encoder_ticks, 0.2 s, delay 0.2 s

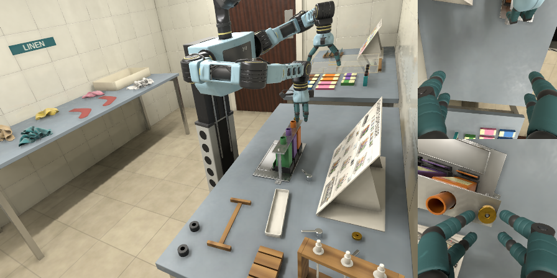R joints 88 -1 -102 90 -92 78 149, 365 97 151, 0 0 -100, -54 84 0, 33, tips 19 -24 131, 19 25 131, -19 24 131, -19 -24 131. L joints 120 73 -100 123 -72 101 -108, 378 278 347, 0 0 -100, -93 -36 0, 112, tips 19 66 131, 19 -67 131, -19 -66 131, -19 66 131. Torso joints 763. Base. Camera 911 -934 686, -68 57 -46, 70 69 -17
3047,2035,890,3074,997,2938,3746,33,19,-24,131,19,25,131,-19,24,131,-19,-24,131,3416,2874,912,3442,1224,3199,817,112,19,66,131,19,-67,131,-19,-66,131,-19,66,131,763,0,0,2048

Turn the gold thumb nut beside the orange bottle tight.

3051,2012,886,3081,1000,2936,3155,33,19,-24,131,19,25,131,-19,24,131,-19,-25,131,3416,2874,912,3443,1224,3199,818,111,19,66,131,19,-67,131,-19,-66,131,-19,65,131,763,0,0,2048
